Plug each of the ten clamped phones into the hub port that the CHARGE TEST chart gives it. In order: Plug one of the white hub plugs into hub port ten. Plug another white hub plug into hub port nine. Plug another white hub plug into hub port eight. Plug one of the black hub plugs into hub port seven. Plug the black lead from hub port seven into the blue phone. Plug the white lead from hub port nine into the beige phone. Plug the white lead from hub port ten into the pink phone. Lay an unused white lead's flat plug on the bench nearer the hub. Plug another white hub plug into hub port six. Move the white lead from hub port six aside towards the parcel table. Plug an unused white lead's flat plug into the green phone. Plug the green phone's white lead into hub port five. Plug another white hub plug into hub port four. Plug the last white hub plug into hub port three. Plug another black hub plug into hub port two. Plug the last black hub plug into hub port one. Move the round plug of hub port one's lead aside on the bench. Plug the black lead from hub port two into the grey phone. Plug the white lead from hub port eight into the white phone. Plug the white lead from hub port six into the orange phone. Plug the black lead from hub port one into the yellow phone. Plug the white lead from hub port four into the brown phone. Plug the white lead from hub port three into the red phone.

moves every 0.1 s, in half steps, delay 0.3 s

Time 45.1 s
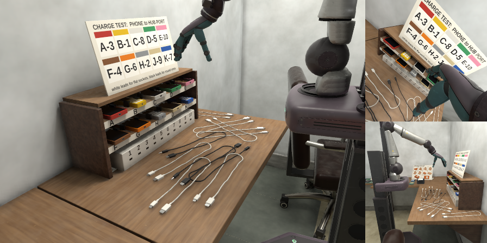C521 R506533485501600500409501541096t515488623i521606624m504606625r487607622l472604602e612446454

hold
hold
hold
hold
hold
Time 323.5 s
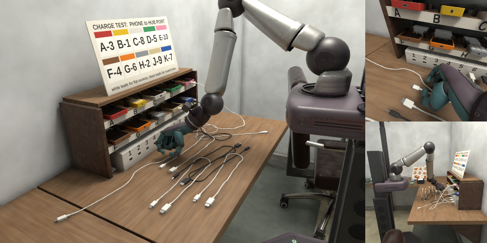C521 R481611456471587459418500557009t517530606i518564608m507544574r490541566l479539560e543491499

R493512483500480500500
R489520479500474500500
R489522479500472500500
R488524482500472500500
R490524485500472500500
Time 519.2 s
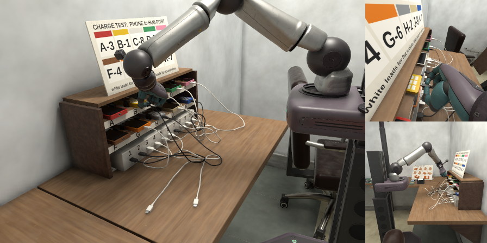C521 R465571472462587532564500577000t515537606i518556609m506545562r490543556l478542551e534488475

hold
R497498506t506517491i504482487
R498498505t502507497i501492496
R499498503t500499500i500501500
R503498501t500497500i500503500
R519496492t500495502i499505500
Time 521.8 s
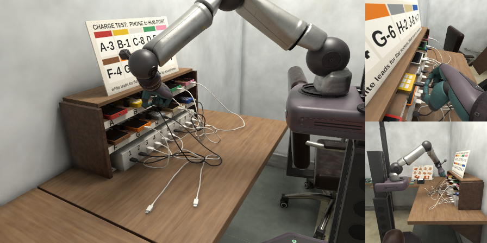C521 R469570469462587532564500577000t518538606i520550607m507544571r490540563l479540557e536485475

R483500519m500500497l500500498
R485500518m500500497r500501497l500500498
Rm500500497l500501498
R490498515
Rm500501498r499501499l500501499
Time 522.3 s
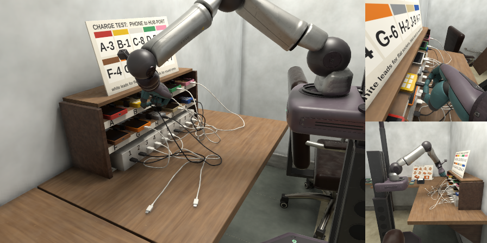C521 R468570469462587531564500577000t518539606i519550607m507544565r491540558l479540553e535486475

Rr499501499l500501499
hold
hold
R499500503500500500500r500502499
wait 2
Ri504481485
R501498502500500500500
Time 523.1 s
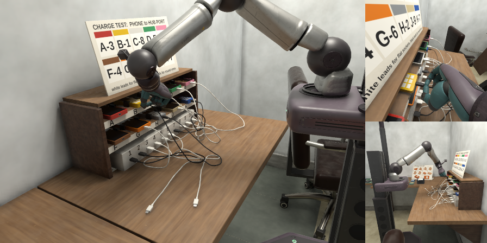C521 R468570469462587532563500577000t518539606i520550607m507545563r490543556l478542551e535486475

hold
Rt503522485
hold
R503498501
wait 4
Rt502517489i503486489m500500502r500499502l500499501
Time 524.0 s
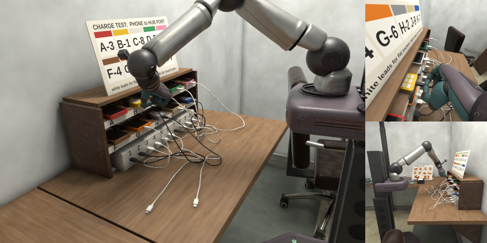C521 R468570469462587532563499578000t518539606i520550608m507545563r490543556l478542551e535486475

Rt500505496i500498496m500499507r500499504l501499504
Rt500496500i499508500r500497507l500499505
Rt500494500i499510500r500499505l500499504
Rt500493501i499509501m499500502
Ri499505501m499500502r500500502l500500502
Rt500499500i500501500r500500502
Ri500499500m500500502r500500502
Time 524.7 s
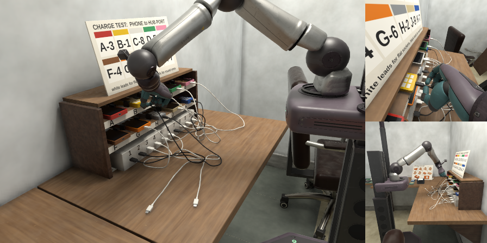C521 R468570469462587532563499577004t518533606i518561608m506544570r490541562l478540556e535486475

R504492500499502503500m500500502r500500502l500500501
R507484496t500497500i500502500m500500502
R520476471498494501500m500500502
R534472441500480500500r500500501l501499501
R536478407500458500500
R533488389500440500500
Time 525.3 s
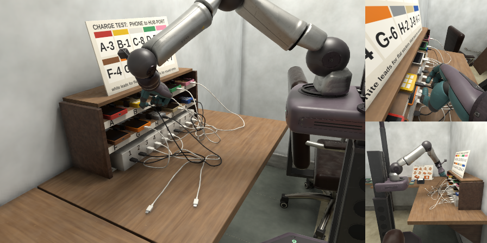C521 R469569468461587532564500577006t518532606i518562608m506544573r490541565l478540558e536484474

R524504385500426500500
R516516387500418500500
R510526392500416500500
R508532398500414500500
R508540402500414500500
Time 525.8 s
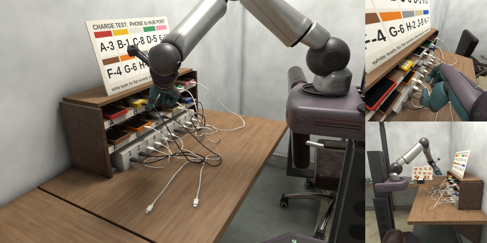C521 R474567447452587515530500595008t518530606i518564608m506544574r490541566l479539559e541477469

R508546407498414501500
R505556413498414501500e487518514
R504566420498414501500e479530520
R503582430498414501500e470544525
R501594440498416501500e463556529
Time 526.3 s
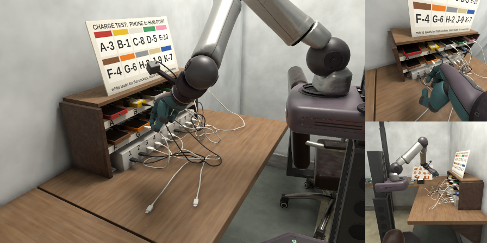C521 R475575423453587483465500594008t518530606i518564608m506544574r490541566l479539559e541477468

R500608450500420500500e456574533
R498614458500426500500
R498612471498444501500
R497598481498466501500
R500566491498484501500
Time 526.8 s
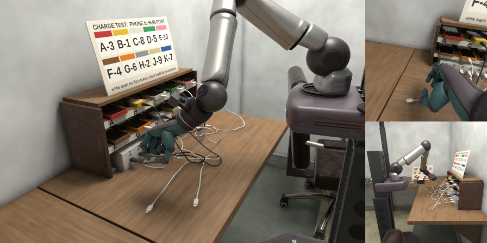C521 R476598406475587457413500550008t518530606i518564608m506544574r490541566l479539559e533490474

hold
hold
hold
hold
hold
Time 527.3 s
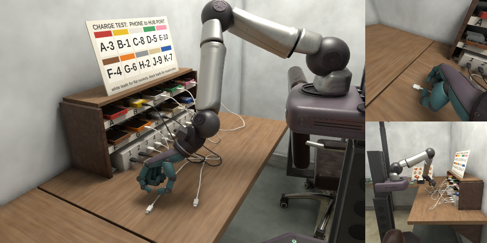C521 R476611403482587453407500536008t518530606i518564608m506544574r490541566l479539559e527502476

hold
R501498502
hold
R500498500
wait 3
R496516484500496500500
R491532466500492500500
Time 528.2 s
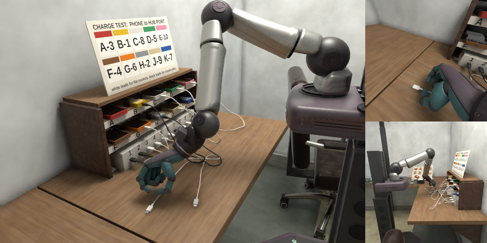C521 R475611403482586453407500536008t518530606i518564608m506544574r490541566l479539559e527502476

R489540463500492500500
R492534473
R498524488
R503514496
R502506499
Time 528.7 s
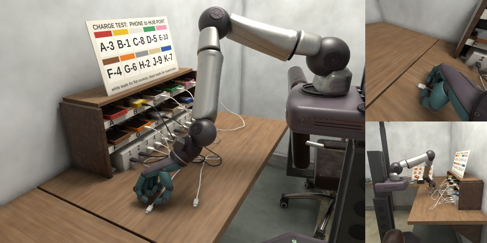C521 R473617398484587453405500532008t518530606i518564608m506544574r490541566l479539559e524508472

hold
Ri499500500
Rt500505500i500495500
hold
hold
Ri500495500
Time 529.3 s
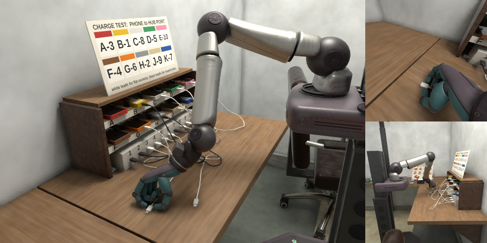C521 R473619397484586453405500532008t518530606i518563608m506544574r490541566l479539559e524510471

Rt499497500i500499500
Rt500500499i501497499m500500499r500500499
Rt500504497i501495497m500500497r500500497l500500497
Rt500507497i501493497
Ri501494497m500500497r500500497l501500497
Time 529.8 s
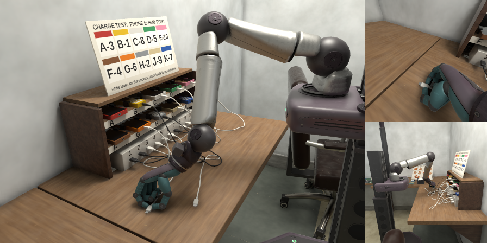C521 R473619397484586453405500532003t518533606i518559608m506543574r490541566l479539559e524510471

Rt500508497i501492497m500500497r500500497l501501498
Rt501508497m500500497l501501498
Rm500500497r500500497l500500498
Rm500500497r500500497l500500498
hold
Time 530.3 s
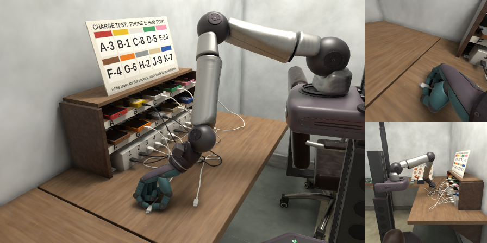C521 R473619397484586453405500532001t518534606i518558608m506544569r490540561l479540555e524510471

R505496502m500500497r500501497l500501498
R504472507500508500500e506480499
R502442512500520500500e514454497
R500420521500542500500t500505498i501495497m500501498r499501499l500501499e517440481
R500418525500562500500e516444466
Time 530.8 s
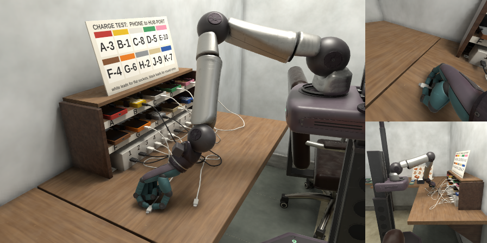C521 R473619397484587453405500533001t518534606i518557608m506544565r490541558l479541553e524509471

R501428531500576500500r499501499l500501499
R501438536500582500500t501506497i501494496r500501499
R501448540500582500500t501507497i501493496
R500456546502582499500t501508496i502492495
R496464548502584499500r500501500
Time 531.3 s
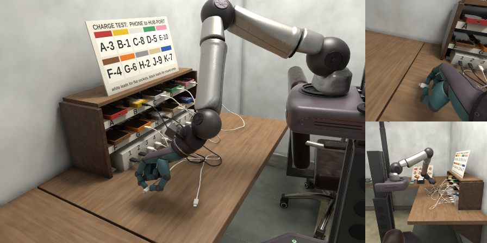C521 R472603403467586462425500566002t518534606i518557608m506545563r490542556l478542551e527498465

R493470549502584499500t501509496i502491496
R489474551500584500500
R488478552500584500500
R481482553500584500500e483544477
R477488554500584500500
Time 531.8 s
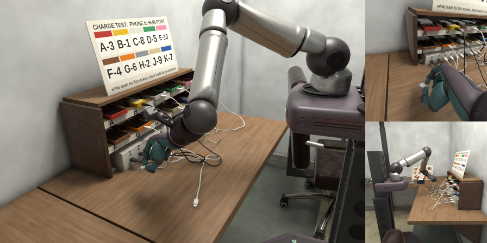C521 R470595414451587489478500598001t518534606i519557608m506545563r490543556l478542551e527498458

R474492557500582500500
R471494559500582500500t501506497i500494496
R465496565500580500500t501504498i500496497
R459498570500572500500m500500501
R458500573500548500500t501505498i501495497
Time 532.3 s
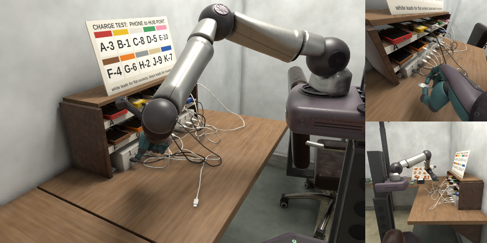C521 R465592427454587520541501591001t518534606i519557609m506545563r490543556l478542551e523508453

R460500569500524500500t500506498i501494497
R470498550t500507497i501493496
R480498529t500504499i500496498m500500499
R489498513
R494498506t501504498m500500501r500500501l500499501
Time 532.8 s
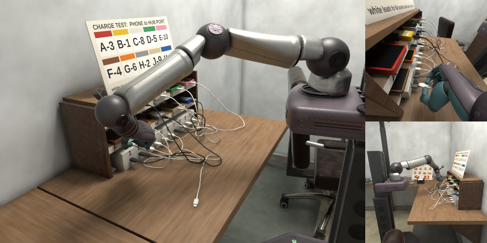C521 R456592442466587536574500568002t518534606i519557608m506545564r490543556l478542551e521518452

Rm500500501
hold
hold
R503498505501486502500
R503498510500472500500
